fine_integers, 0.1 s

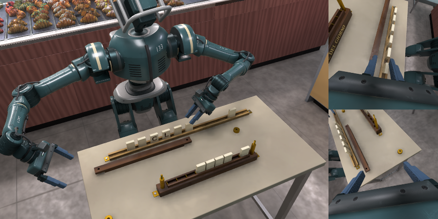R 473 -441 1036, 22 61 -76, 94 -34 0, 110. L 352 110 967, 1 -66 -76, -100 -1 0, 34. Base. Camera 1137 -306 1834, -69 26 -67, 37 93 -3
47280,-44114,103609,-21458,-15106,-7852,11000,35169,11016,96665,18109,-18040,6800,3405,0,0,0

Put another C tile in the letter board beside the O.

47290,-44121,103601,-21468,-15109,-7846,11000,33151,11576,95464,18061,-18031,6745,3405,-7,13,1
